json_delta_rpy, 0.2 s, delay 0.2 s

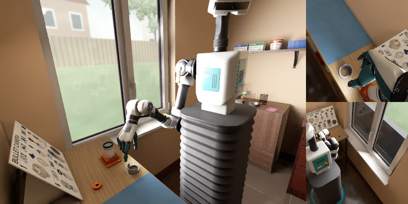R 429 -199 98, 0 -1 -100, 90 44 0, 55, tips 15 -1 125, 15 94 126, 7 44 74, -10 40 66, -22 39 60. Base. Camera 742 326 520, -64 -72 -28, -74 68 -5

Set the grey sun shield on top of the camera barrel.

{"arm": {"position": {"x": -0.1, "y": 0.0, "z": -2.9}, "grip": 0.58}}
